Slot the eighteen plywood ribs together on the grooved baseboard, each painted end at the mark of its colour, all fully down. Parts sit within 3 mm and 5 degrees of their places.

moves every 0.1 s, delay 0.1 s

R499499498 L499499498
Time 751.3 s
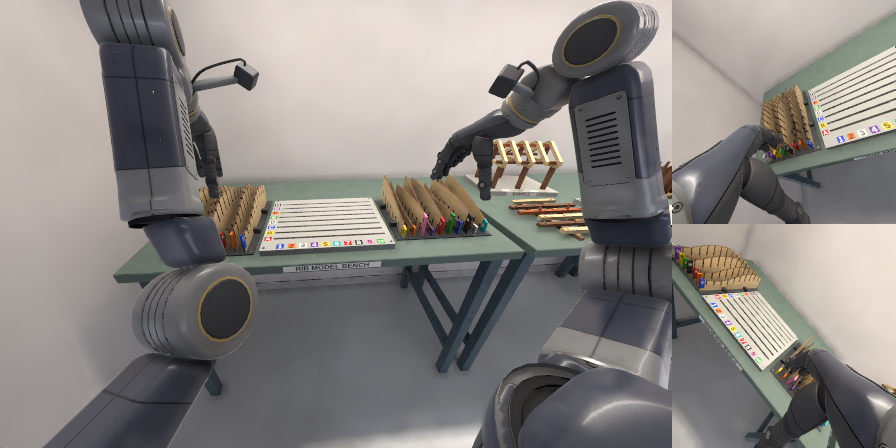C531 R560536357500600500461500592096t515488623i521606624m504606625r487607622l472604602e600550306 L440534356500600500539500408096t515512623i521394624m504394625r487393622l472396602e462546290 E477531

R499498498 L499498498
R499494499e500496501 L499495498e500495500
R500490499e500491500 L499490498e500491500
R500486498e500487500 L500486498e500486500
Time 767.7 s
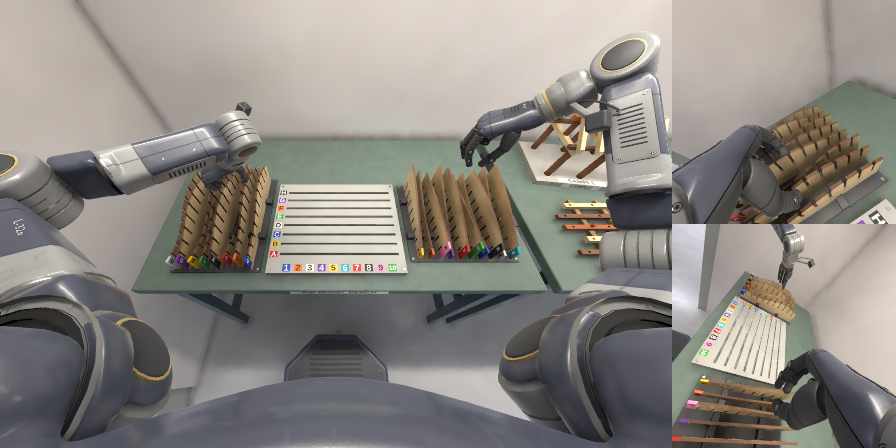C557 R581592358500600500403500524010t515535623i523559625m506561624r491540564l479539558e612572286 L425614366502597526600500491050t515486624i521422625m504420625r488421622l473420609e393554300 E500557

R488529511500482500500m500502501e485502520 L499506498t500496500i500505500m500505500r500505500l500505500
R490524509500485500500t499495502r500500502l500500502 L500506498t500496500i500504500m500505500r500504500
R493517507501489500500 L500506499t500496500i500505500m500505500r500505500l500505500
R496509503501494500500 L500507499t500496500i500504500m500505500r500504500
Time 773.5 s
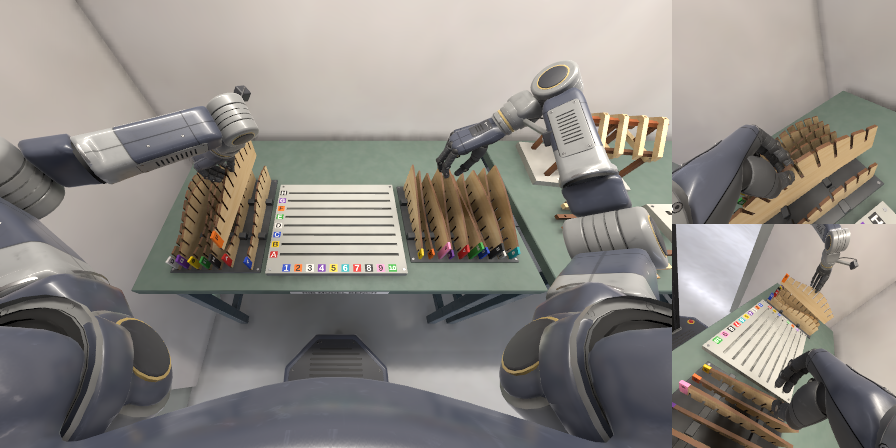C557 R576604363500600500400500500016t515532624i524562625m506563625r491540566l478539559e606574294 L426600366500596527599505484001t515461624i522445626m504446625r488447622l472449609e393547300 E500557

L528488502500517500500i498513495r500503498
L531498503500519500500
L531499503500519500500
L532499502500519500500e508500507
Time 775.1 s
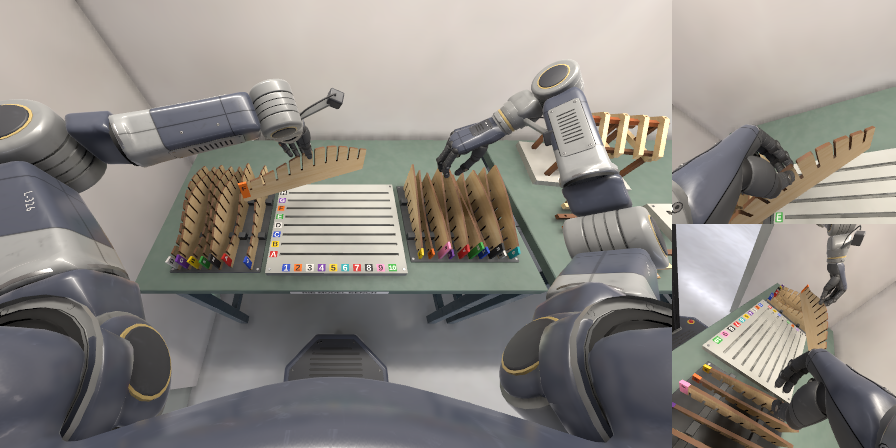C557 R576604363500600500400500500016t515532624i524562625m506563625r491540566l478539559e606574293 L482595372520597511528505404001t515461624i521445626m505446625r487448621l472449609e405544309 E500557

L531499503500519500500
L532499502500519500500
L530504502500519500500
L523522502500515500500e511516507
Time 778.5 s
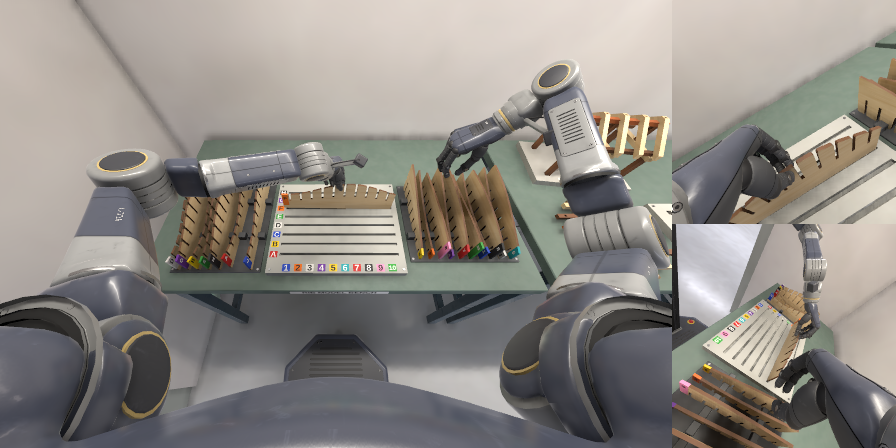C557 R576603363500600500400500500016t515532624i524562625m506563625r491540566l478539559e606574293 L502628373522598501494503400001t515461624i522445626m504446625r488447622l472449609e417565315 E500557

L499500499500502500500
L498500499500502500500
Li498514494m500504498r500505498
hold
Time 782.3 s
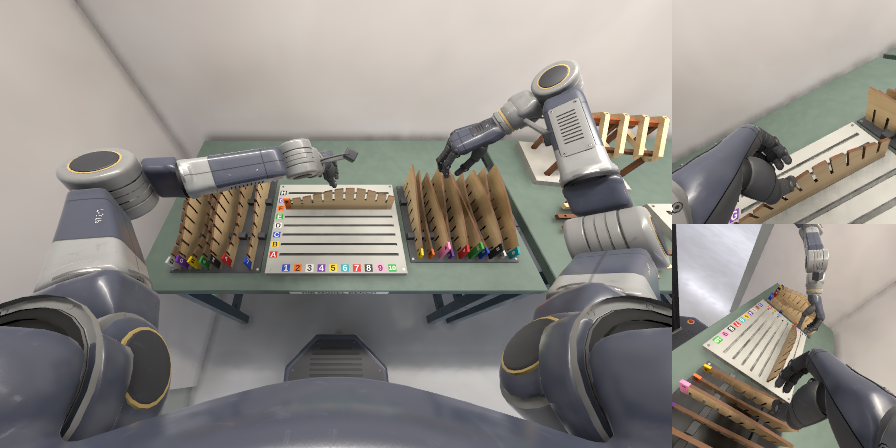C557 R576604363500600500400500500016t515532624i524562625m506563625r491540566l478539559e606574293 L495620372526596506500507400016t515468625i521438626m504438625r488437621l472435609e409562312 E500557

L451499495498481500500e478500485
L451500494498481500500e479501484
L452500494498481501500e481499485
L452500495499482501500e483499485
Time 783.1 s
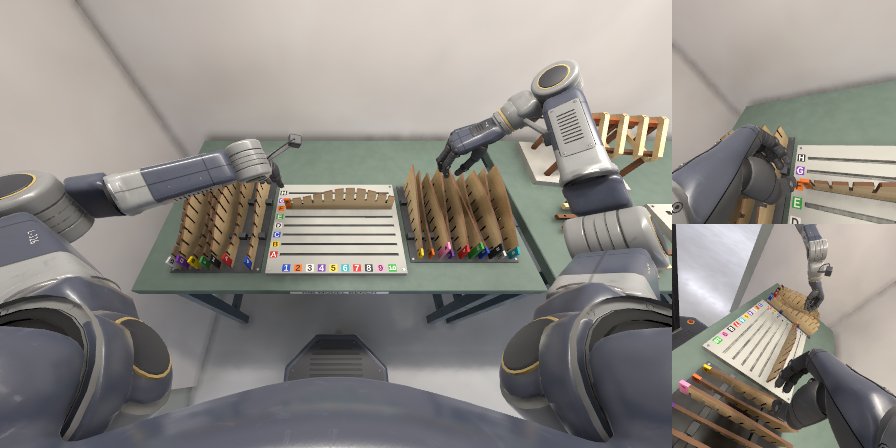C557 R576604363500600500400500500016t515532624i524562625m506563625r491540566l478539559e606574293 L453619369519597515554502416016t515468625i521438626m504438625r488437621l473435609e391561297 E500557

L453499495499481501500e489500486
L452499495498481500500e489498486
L452499495498482500500e490499486
L452499495499482501500e491499487
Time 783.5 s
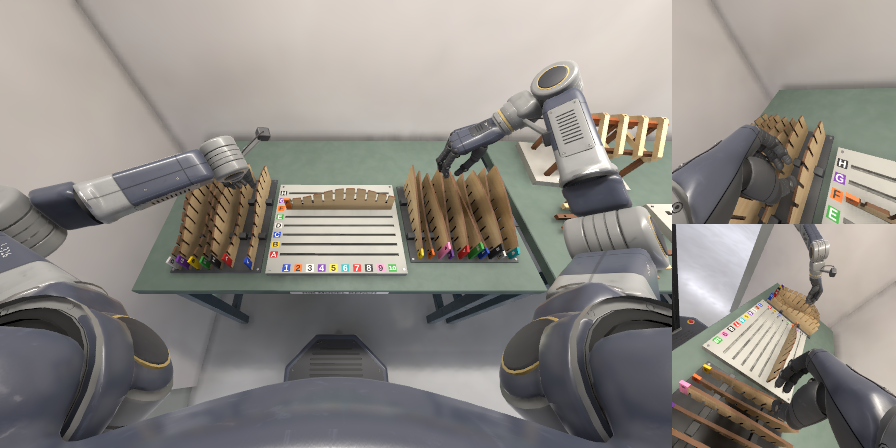C557 R576604363500600500400500500016t515532624i524562625m506563625r491540566l478539559e606574294 L432619367514597518575501434016t515468625i521438626m504438625r488437621l473435609e385560290 E500557

L453500495499481501500e493500489
L452500495498481501500e494501490
L452499495498481500500e494499490
L453500495499481500500e496499493
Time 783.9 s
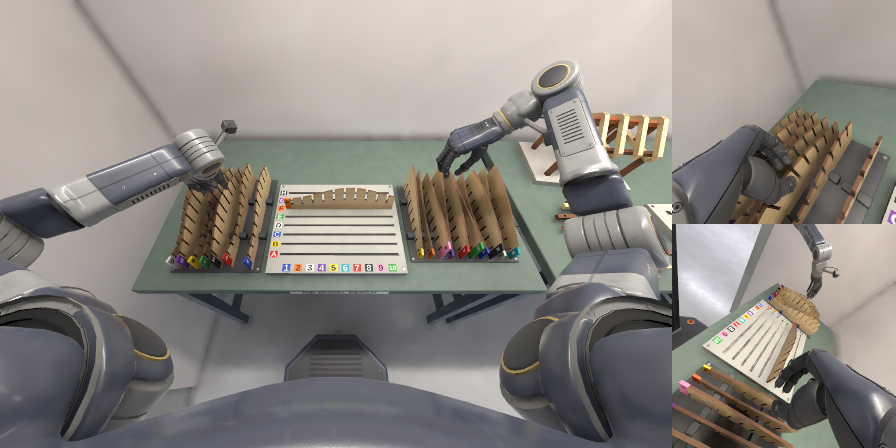C557 R576604363500600500400500500016t515532624i524562625m506563625r491540566l478539559e606574294 L411619366508598519591500458016t515468625i521438626m504438625r488437621l473435609e381560284 E500557

L453500495499481501500e497499495
L455503496499483501500e499501498
L466511496499487500500
L480518497499492500500
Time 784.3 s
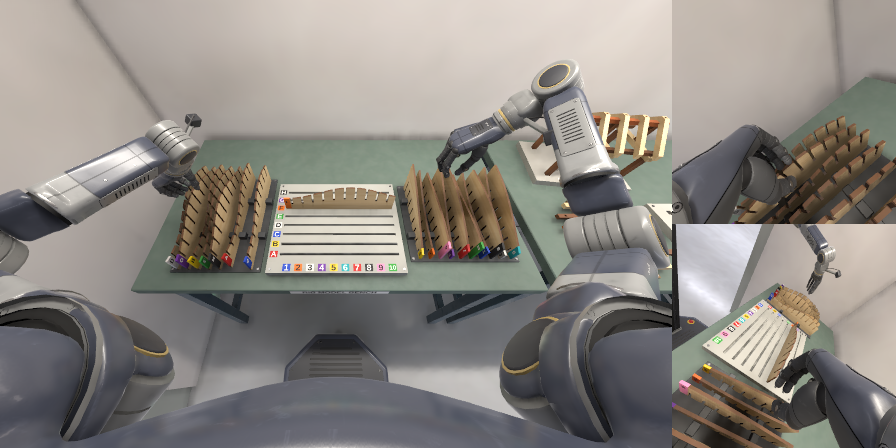C557 R576603363500600500400500500016t515532624i524562625m506563625r491540566l478539559e606574294 L390619364503598518599500485016t515468625i521438626m504438625r488437621l473435609e379559281 E500557

L491514498
L498504499500499501500
hold
hold
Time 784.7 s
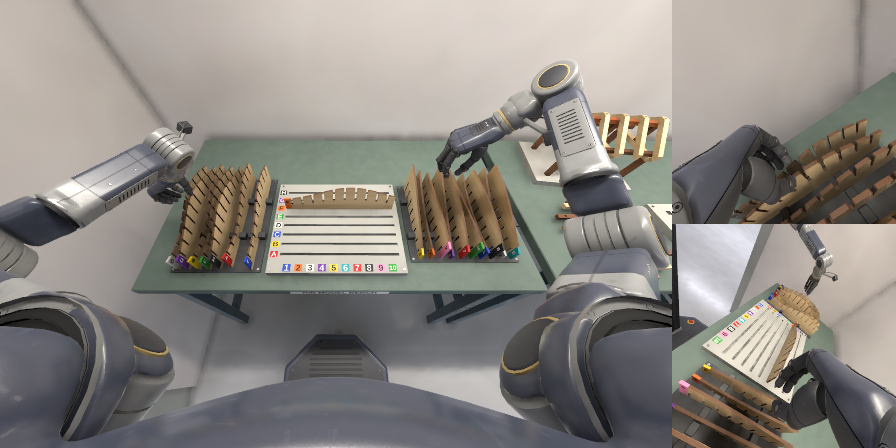C557 R576604363500600500400500500016t515532624i524562625m506563625r491540566l478539559e606574293 L384625364501598518600500492016t515468625i521438626m504438625r488437621l473435609e380563281 E500557

hold
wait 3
L501499499
hold
hold
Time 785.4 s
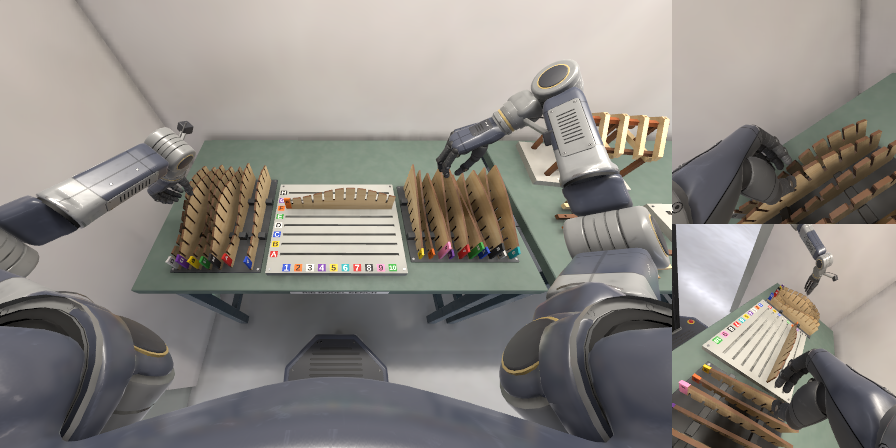C557 R576604363500600500400500500016t515532624i524562625m506563625r491540566l478539559e606574294 L385625364501598518600500492016t515468625i521438626m504438625r488437621l473435609e380562281 E500557

hold
L502508500
L503516500
L502518500501501499500
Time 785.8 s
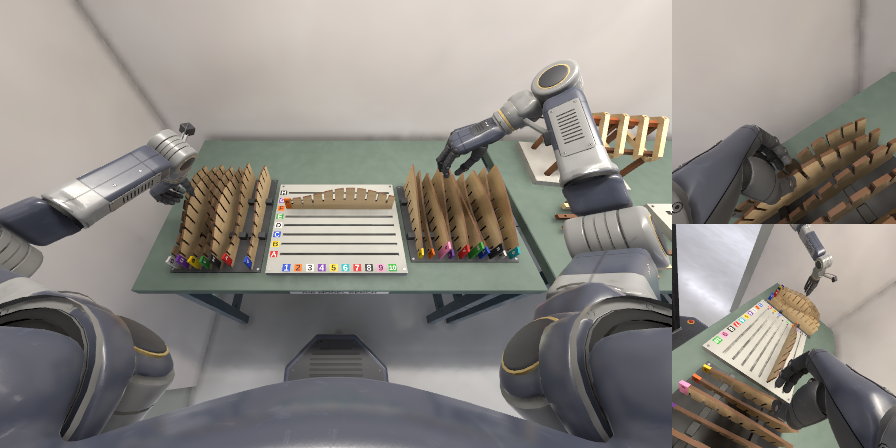C557 R576603363500600500400500500016t515532624i524562625m506563625r491540566l478539559e606574294 L385627364501598517600500492016t515468625i521438626m504438625r488437621l473435609e380563281 E500557

L500515500
L500508499500500500500e502502503
hold
L500499499
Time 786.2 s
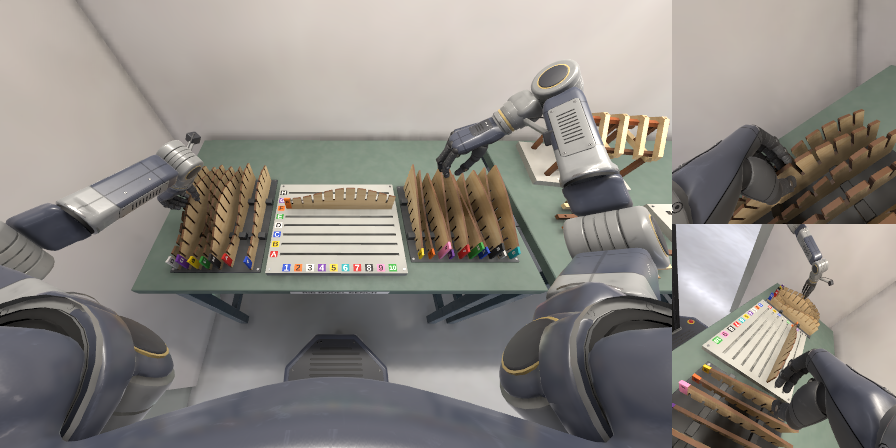C557 R576603363500600500400500500016t515532624i524562625m506563625r491540566l478539559e606574294 L386632364502598518600500491016t515468625i521438626m504438625r488437621l473435609e381567282 E500557

Lt500494500i500505500m500504500r500503500l500504500
Li500506500m500505500r500504500l500505500
Lt500494500i500506500m500505500r500504500
Lt500494500i500506500m500505500r500504500l500505500
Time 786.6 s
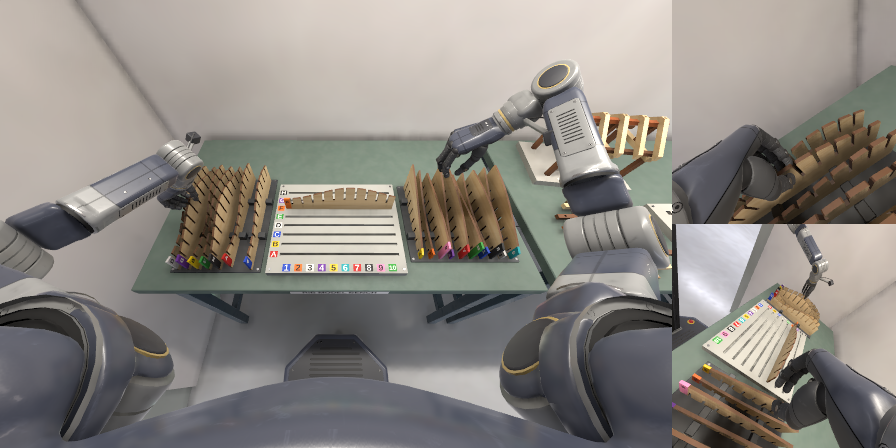C557 R576604363500600500400500500016t515532624i524562625m506563625r491540566l478539559e606574294 L385632364502598518600500492007t515464625i521442626m504441625r488440621l472439609e381566282 E500557

Lt500494500m500505500r500504500l500505500
Lt500499499i500501499m500505500r500504500l500505500
Lt501493498i500505498m500501499r500507500l500507500
Lt501485495i499509497m500502498r500507500
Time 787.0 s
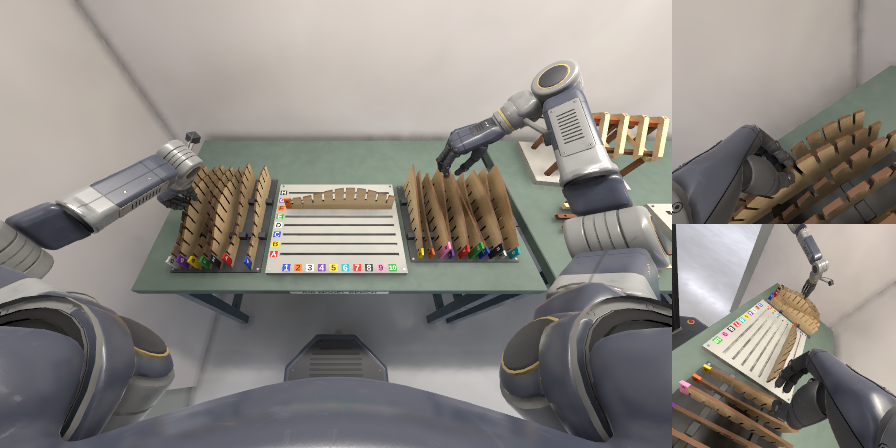C557 R576603363500600500400500500016t515532624i524562625m506563625r491540566l478539559e606574294 L385632364502598518600500492003t515463626i521444626m504446626r488445621l472445609e381566282 E500557

Lt502477491i499512496m501503497
Lt502476490i499513495m501505497r501503499
Lr501505498
Lt502477491m500505498
hold
Lm500504498
hold
L500498498
L500489498
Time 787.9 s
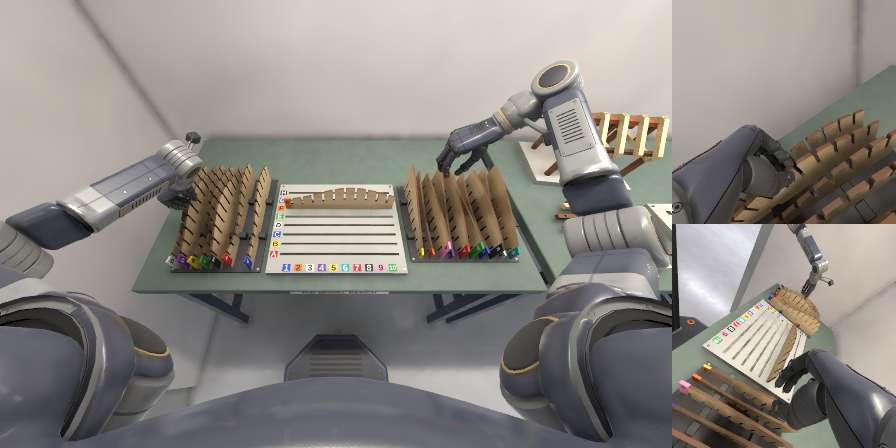C557 R576603363500600500400500500016t515532624i524562625m506563625r491540566l478539559e606574294 L385632364502598518600500491001t515461625i521445626m504446625r487448622l472449609e381566282 E500557

L500478499
L500467499501502502500e498483501
L501457498501503505500e497475500
L501450498500503504500e498473501
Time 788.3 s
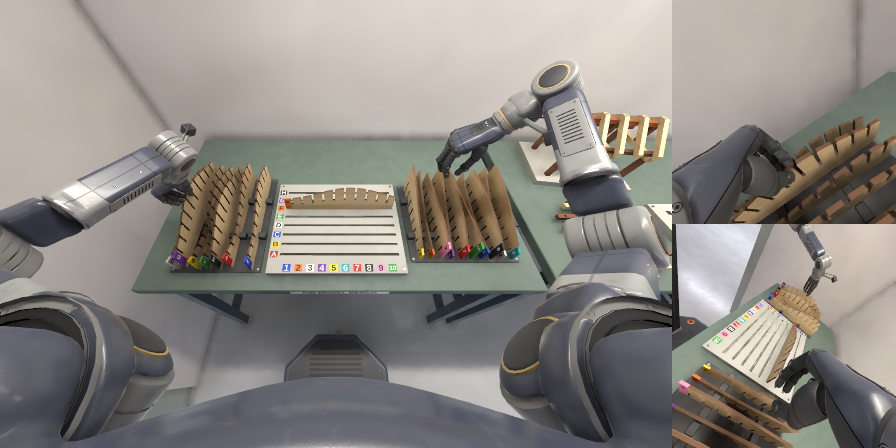C557 R576604363500600500400500500016t515532624i524562625m506563625r491540566l478539559e606574293 L386625364501598518600501490001t515461625i521445626m504446625r487448622l472449609e380562281 E500557

L501447499500502502500e498475500
L504447500500502501500e501474501
L509450501500504500500e502475502
L525467502499509500500t501478491m500503499r501505497e504485506
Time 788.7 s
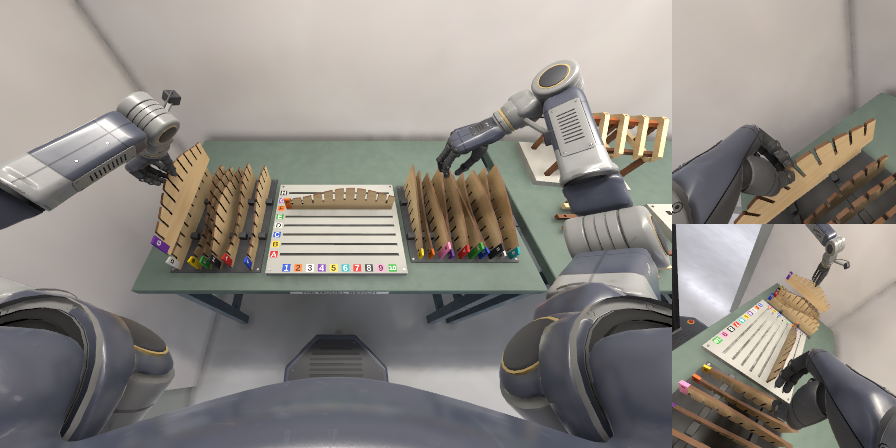C557 R576603363500600500400500500016t515532624i524562625m506563625r491540566l478539559e606573294 L386602364497598519599505487001t516461625i521444626m504446625r487449622l472449609e379550280 E500557

L540483505500515500500e506491510
L547495507500518500500e507496512
L547498507499518501500
L547499506499518501500t500478491i499514495r500503498
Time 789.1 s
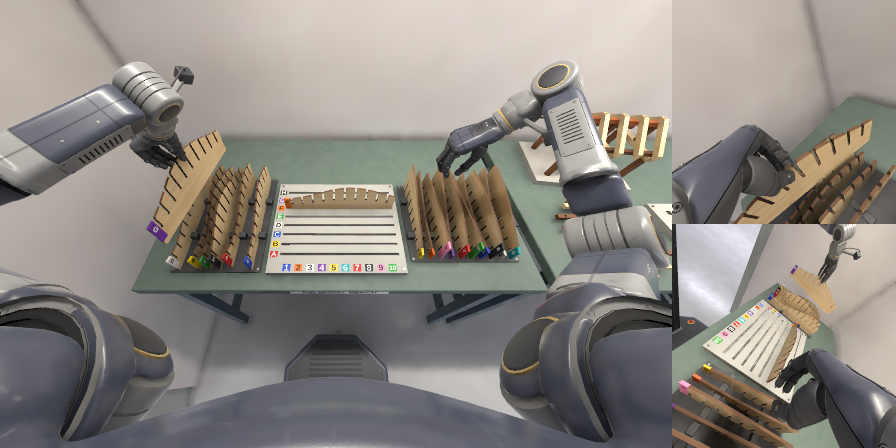C557 R576603363500600500400500500016t515532624i524562625m506563625r491540566l478539559e606574294 L404593367501598518593505464001t516461625i521444626m504446625r488450621l472449609e382545285 E500557

L547499506500519500500e510502516
L547499506500519500500e511499516
L547499506500518500500e513500518
L547499506500518500500e514500518
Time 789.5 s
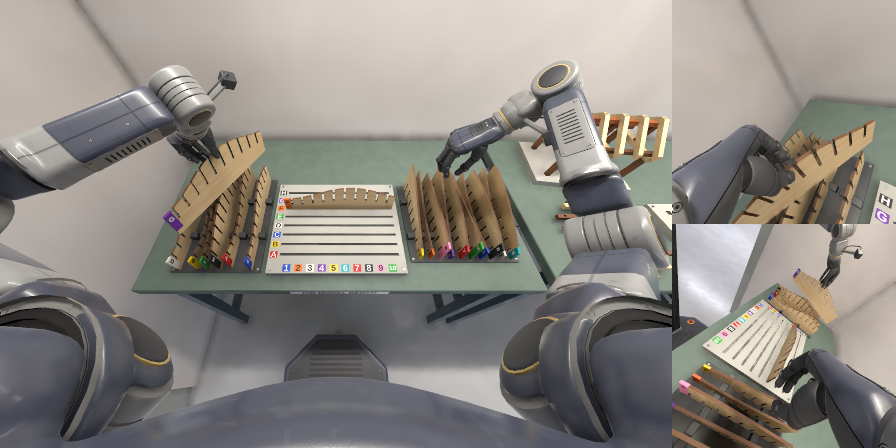C557 R576604363500600500400500500016t515532624i524562625m506563625r491540566l478539559e606574293 L424593370505599516579506440001t516461625i522444627m504446625r487449621l472449609e386545292 E500557

L547499507500518500500e516500519
L546499507499518500500e515501518
L546498507499519500500e518501519
L547499506500519500500e518502518
